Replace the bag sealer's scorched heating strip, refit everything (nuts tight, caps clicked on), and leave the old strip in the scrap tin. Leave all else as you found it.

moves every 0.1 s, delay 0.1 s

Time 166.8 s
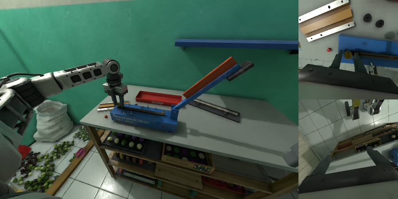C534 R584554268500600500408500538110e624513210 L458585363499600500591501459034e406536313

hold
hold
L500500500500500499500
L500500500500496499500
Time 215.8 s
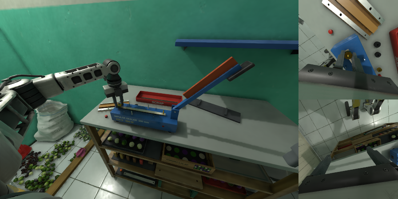C534 R584553269500600500408500538110e623513210 L458586363500600500589500545022e406538313

L499500500500558500500
L500500500500553500500
L500500500500533500500
L500500500500513500500
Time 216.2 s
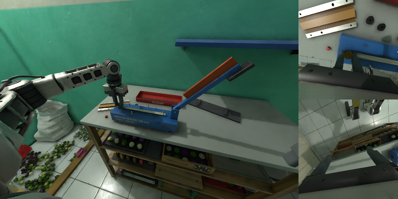C534 R584553269500600500408500538110e624513210 L458586363500600500594500465022e406538313

hold
hold
L499500500500500500512
Le499495500
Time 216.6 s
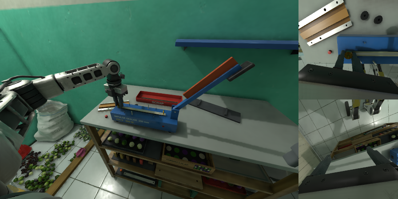C534 R584553269500600500408500538110e624513210 L458586363500600500589500454022e406538313

L500500500500496500500
L501499500500476500500
L500499500500455500500
L500500500500445500500
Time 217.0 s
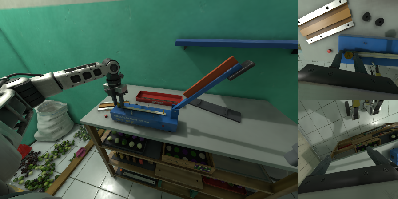C534 R584553269500600500408500538110e623513210 L458585363500600500595500468034e406537313

L500500500500443500500
L500500500500443500500
L500500500500443500500
L500501500500442500500e500498500
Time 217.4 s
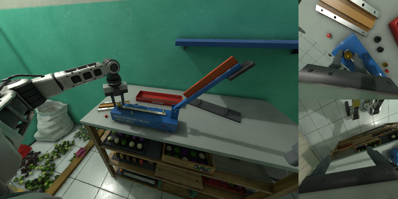C534 R584553269500600500408500538110e623513210 L458585363500600500588500547034e406538313

L500500500500442500500
L500499500500443500500
L500500500500443500500
L500500500500443500500
